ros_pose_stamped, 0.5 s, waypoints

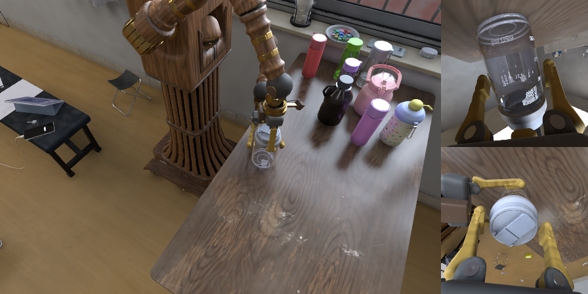R 483 -219 148, 0 0 -100, 52 -85 0, 100. L 477 -213 80, 47 -81 -34, 87 50 0, 100. Camera 641 -799 862, -30 51 -80, 86 51 0
right_pose: {position: {x: 0.4825, y: -0.2192, z: 0.1477}, orientation: {x: 0.963, y: 0.270, z: 0.000, w: 0.001}}
right_gripper: {position: 0.1000}
left_pose: {position: {x: 0.4771, y: -0.2130, z: 0.0802}, orientation: {x: 0.411, y: 0.709, z: -0.286, w: 0.497}}
left_gripper: {position: 0.0998}

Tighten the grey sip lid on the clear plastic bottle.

right_pose: {position: {x: 0.4728, y: -0.2247, z: 0.2006}, orientation: {x: 0.963, y: 0.271, z: 0.000, w: -0.001}}
left_pose: {position: {x: 0.4459, y: -0.1572, z: 0.1033}, orientation: {x: 0.408, y: 0.710, z: -0.286, w: 0.497}}
left_gripper: {position: 0.1000}
